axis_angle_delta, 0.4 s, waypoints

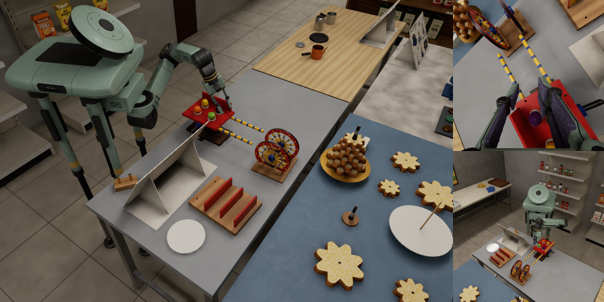R 607 65 236, 40 -5 -92, -79 -52 -32, 34. Base. Camera 830 -1123 1140, -13 70 -70, 98 18 0

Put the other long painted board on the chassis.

position: 5.7 -8.8 -0.4; rotation: 0.30 -0.19 -0.94 25.4
base: 0.0 0.0 0.0
